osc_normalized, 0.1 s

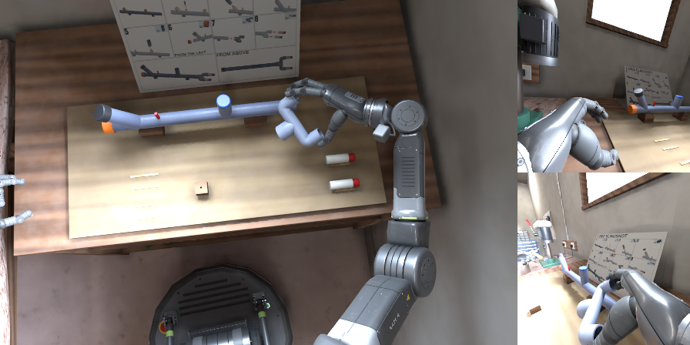R 530 -347 138, -8 73 -68, 87 38 31, 96, tips 16 -20 119, 21 115 119, 4 118 120, -12 109 121, -28 106 101. L 479 307 110, 21 -79 -57, -94 -1 -33, 57, tips 15 -11 124, 24 -83 126, 7 -83 125, -10 -40 66, -21 -39 59. Base. Camera 247 -180 1019, 20 -5 -98, -19 -98 1

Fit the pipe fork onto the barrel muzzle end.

[0.011, -0.068, -0.037, 0.071, 0.057, -0.058, -1.00, 0.000, 0.000, 0.000, 0.000, 0.000, 0.000, 0.000, 0.000, 0.000, 0.000, 0.000, 0.000, 0.000, 0.000, 0.000, 0.000, 0.000, 0.000, 0.000, 0.000, 0.000, -0.20, 0.000, 0.000, 0.000, 0.000, 0.000, 0.000, 0.000, 0.000, 0.000, 0.000, 0.000, 0.000, 0.000, 0.000, 0.000, 0.000, 0.000, 0.000]
